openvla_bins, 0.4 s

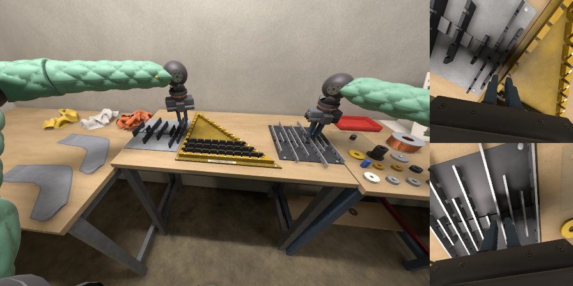R 435 -39 638, 1 78 63, 99 7 -9, 16. L -143 -90 654, 1 78 63, 97 -16 19, 15. Base. Head 6 39. Camera 414, 0 -78 -63

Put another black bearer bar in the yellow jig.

128 128 128 128 128 128 36 102 128 145 129 173 165 34 128 128 128 128 128
